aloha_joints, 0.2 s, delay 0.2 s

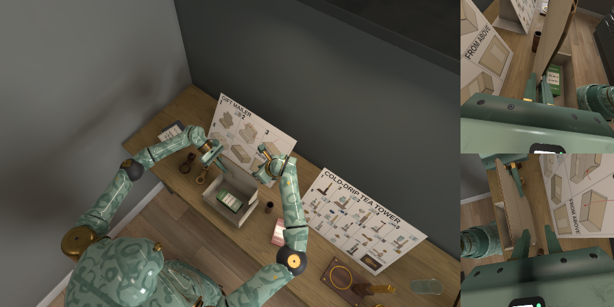R joints 109 31 -85 65 -97 96 -73, 638 -139 262, 9 47 -88, 98 -19 0, 30. L joints 89 16 -77 49 -77 86 -103, 620 3 163, -16 -81 -57, -98 19 0, 7. Torso joints 253. Base. Camera 221 -277 1280, 38 24 -89, 48 -88 -3
[1.553, 0.278, -1.336, 0.862, -1.348, 1.505, -1.794, 0.06, 1.906, 0.534, -1.491, 1.140, -1.690, 1.672, -1.270, 0.27, 0.253, 0.000, 0.000, 0.000]

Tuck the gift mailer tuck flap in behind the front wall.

[1.553, 0.277, -1.335, 0.859, -1.349, 1.501, -1.790, 0.04, 1.906, 0.510, -1.492, 1.333, -1.740, 1.623, -1.032, 0.52, 0.253, 0.000, 0.000, 0.000]
